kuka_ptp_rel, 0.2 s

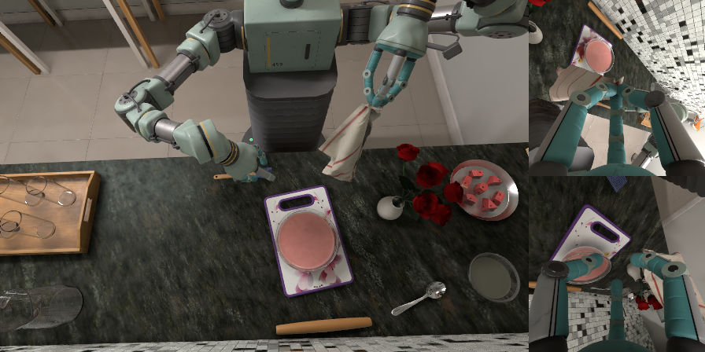R joints 96 37 -71 95 -102 107 95, 493 -98 1144, -5 47 -88, -39 81 45, 42, tips 0 -29 146, 25 15 147, -25 14 147. L joints 134 45 -73 112 -112 108 22, 436 150 1384, 66 -30 -69, 67 -20 72, 0, tips 0 8 147, 8 -4 147, -6 -5 147. Torso joints 384. Base. Camera 793 -67 1899, -36 -3 -93, 2 100 -4

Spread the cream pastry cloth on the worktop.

R: GRIP(42.3)
L: GRIP(35.8)
